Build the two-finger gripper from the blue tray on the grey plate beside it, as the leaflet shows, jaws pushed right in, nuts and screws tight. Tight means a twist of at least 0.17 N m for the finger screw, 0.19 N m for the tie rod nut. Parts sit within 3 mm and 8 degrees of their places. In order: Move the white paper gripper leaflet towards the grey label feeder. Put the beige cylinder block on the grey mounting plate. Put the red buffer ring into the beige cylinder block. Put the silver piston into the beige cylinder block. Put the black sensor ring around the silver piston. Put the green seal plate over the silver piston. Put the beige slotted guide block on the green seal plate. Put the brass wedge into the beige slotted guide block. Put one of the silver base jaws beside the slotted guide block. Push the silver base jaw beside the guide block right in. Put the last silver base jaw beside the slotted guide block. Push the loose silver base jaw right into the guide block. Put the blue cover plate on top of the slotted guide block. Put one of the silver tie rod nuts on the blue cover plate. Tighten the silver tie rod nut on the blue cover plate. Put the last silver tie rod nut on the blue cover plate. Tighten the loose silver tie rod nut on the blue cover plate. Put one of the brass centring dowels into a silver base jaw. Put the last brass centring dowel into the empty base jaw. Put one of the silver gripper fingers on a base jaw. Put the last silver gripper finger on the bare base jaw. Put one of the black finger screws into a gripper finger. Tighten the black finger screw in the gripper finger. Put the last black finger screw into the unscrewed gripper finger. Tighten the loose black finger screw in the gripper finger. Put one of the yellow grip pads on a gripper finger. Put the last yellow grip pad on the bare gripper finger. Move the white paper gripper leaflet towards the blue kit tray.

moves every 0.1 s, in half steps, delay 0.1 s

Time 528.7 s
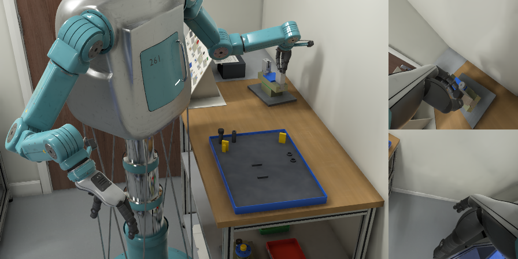C531 R445695476500600500586500449096t515488623i521606624m504606625e382675536 L584716736501600500514500401026t515474624i523433625m506433626e515674698

hold
L500502500
L500502500
hold
hold
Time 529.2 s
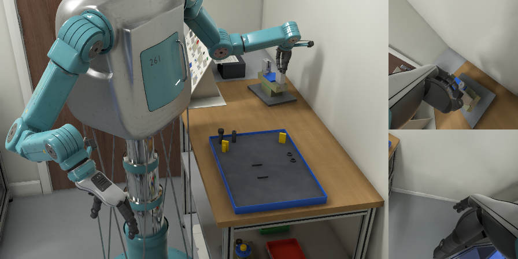C531 R445695476500600500586500449096t515488623i521606624m504606625e382675536 L585716736500600500514500401026t515474624i523433625m506433626e515674698

L498500502500502502500t500497500i500503500m501504500
L498500502500508502500t500496500i500505500m501505500
L500500500500518500500t500496500m500506500
L500500500500532500500t500496500i500501500
L500500500500564500500t500501500i500501499m500501499
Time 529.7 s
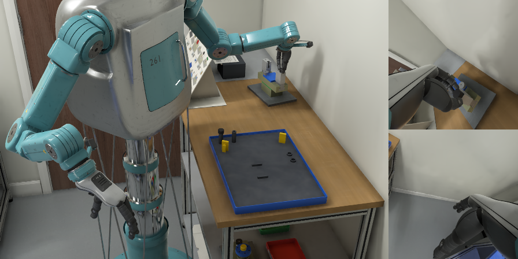C531 R445695476500600500586500449096t515488623i521606624m504606625e382675536 L584716736500600500504500400019t515470624i524436626m506437626e512675700

L498500500500594500500t501487496i499508498m500507497
L498500500498610500500t503477492i498514496m499511495e407486569
L500500500498614500500t503472489i498515495m499513494
L500500500498616500500t503471488i498516494m499513494
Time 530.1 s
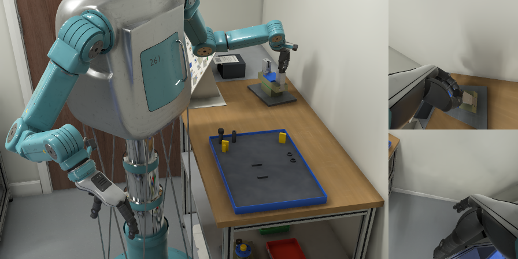C531 R445695476500600500586500449096t515488623i521606624m504606625e382675536 L584717736499600500449500414015t515469624i524437625m506440625e499674709

L500500500498614500500t503469486i497518493m500514493
L500500500498604500500t503472488i497517494m500513494
L498500502498594500500t503475490i497515495m500512495
L498500502498588500500t502480493i498512496m500510496
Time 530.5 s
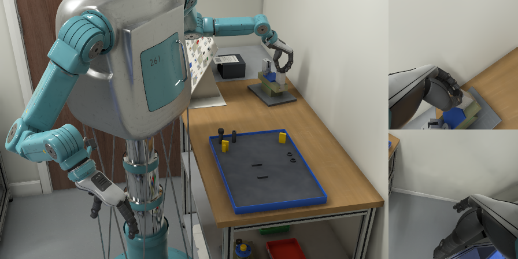C531 R445695476500600500586500449096t515488623i521606624m504606625e382676536 L584717736499600501401499486014t515467624i524438625m506440625e490659725

L500500502498586500500t501483495i498511497m500508497
L500502500498588502500t501487496i498509498m500506498
L500502500500586502500t501489497i498508498m500505498
L500502500500580500500t501491498i498507498m500504499
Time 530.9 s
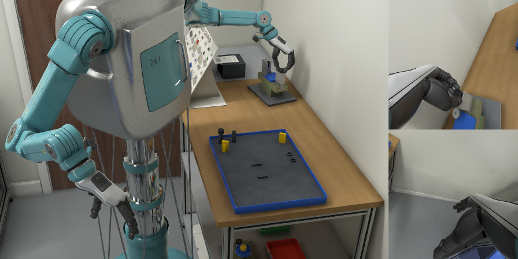C531 R445695476500600500586500449096t515488623i521606624m504606625e382676536 L584717736499600500408499540014t515468624i525438626m506440625e497655727

L500502500500576500500t501492498i498506498m500503499
L500500502500552500500t501492498
L500500502500522500500t501492498
L498500502t500495498i499505498m500501499
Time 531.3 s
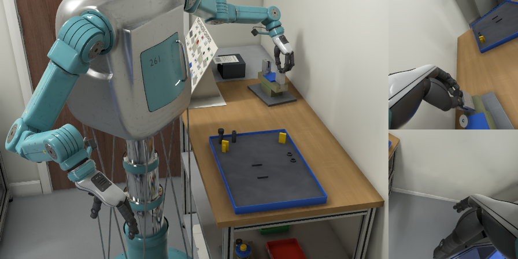C531 R445695476500600500586500449096t515488623i521606624m504606625e382676536 L584716736500600500440500580015t515469624i524437626m506440625e514650723

Lt500494498i499506498m500502499
Lt500492498i499507498m500503499
L500500500502496500500t500495499i499504499m500502499
L500500502502482500500t500499500i500501500m500501500
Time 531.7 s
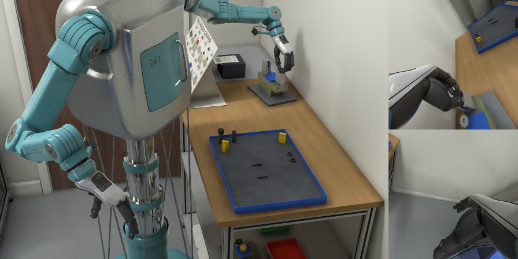C531 R445695476500600500586500449096t515488623i521606624m504606625e382676536 L584717736500600500441500581016t515469624i524437626m506439625e515650723

L498502502500462502500t500501500i500499500m500499500
L498502500500432500500t501502500i500498500m500498500
L498500500500410500500t501502500i500497500m500498500e399512527
L498498500500404498500t501503500i500497500m500498500e411512517
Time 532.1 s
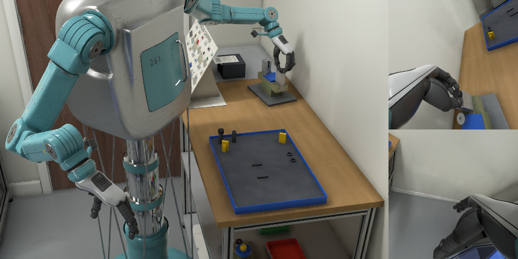C531 R445695476500600500586500449096t515488623i521606624m504606625e382676536 L584717736499600501422499562019t515470624i524435626m506437625e505653726

L500498498498408498500t500502500i500497500m500498500e433538489
L501498496498408498500m500499499e453556470
L502498498500408498500
L502498498502406498500
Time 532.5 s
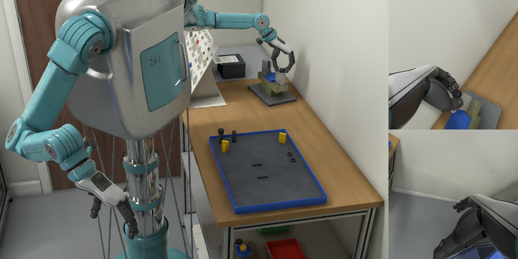C531 R445695476500600500586500449096t515488623i521606624m504606625e382675536 L584717736499600499400499490025t515473624i524432626m506434625e489662724

L502500498502398498500i500501500m500499500
L502500498502390498500t500501500
L504498499502384500500
L505498497502384500500
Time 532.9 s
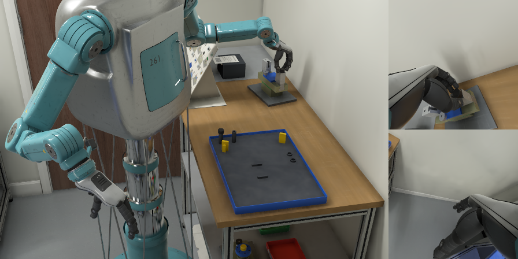C531 R445695476500600500586500449096t515488623i521606624m504606625e382675536 L584717736500600499434499425025t515473624i524432626m506433625e497673711

L502500498502384500500
L500500498502388500500
L501498496502426502500
L501498496502470502500
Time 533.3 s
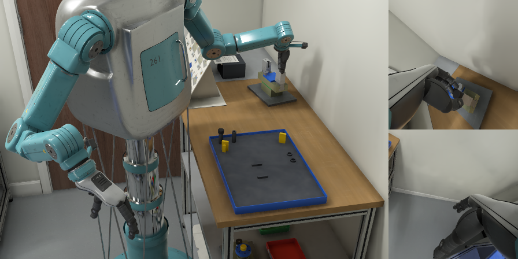C531 R445695476500600500586500449096t515488623i521606624m504606625e382675536 L584717736501600500508500400026t515473624i524432626m506433625e515674698

hold
hold
hold
L502500500500504500500t500496500i500506499m500504500
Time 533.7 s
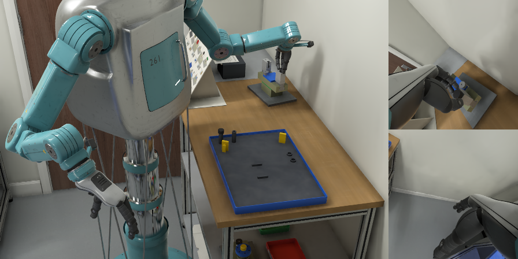C531 R445695476500600500586500449096t515488623i521606624m504606625e382675536 L584716736500600500514500401026t515473624i524432626m506433625e516674697

L502500500498508500500
L500500500498516500500t500496500i500505500m500504500
L500500500500532500500t500499500i500501500m500501500
L500502500500566500500t501488496i499505498m500505498
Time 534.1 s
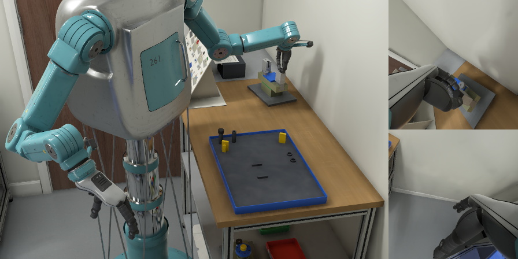C531 R445695476500600500586500449096t515488623i521606624m504606625e382675536 L584716736500600500505500400018t515470624i524437626m506437625e512675699

L500502500500598500500t503474490i498512495m500511495e411500560
L498500502500614500500t503469486i497515494m500515493
L498500502498618500500t503468485i497516494m499516492
L500500502498618500500i497516494
